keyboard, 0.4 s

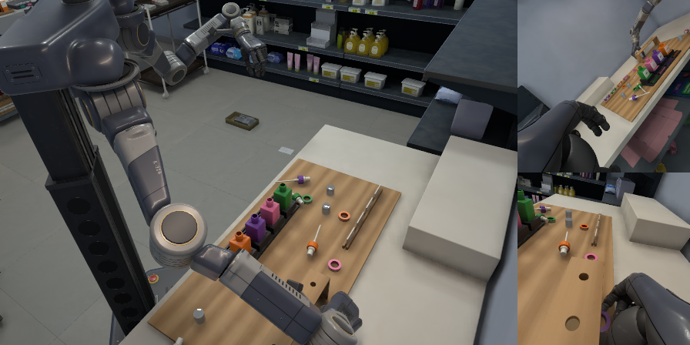R 102 780 454, -28 91 32, 74 0 67, 15, tips 16 25 124, 15 67 125, 6 44 71, -10 40 63, -21 39 57. L -41 573 1289, 18 94 -29, -50 34 80, 50, tips 14 -14 124, 24 -79 126, 6 -79 125, -10 -40 66, -21 -39 59. Base. Camera 803, -3 63 78, 100 5 0

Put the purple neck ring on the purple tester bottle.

R> d10 r69 s12 x15 thumb 0 -8 3 index -1 8 3 middle 0 0 -4 ring 0 0 -3 little 0 0 -2
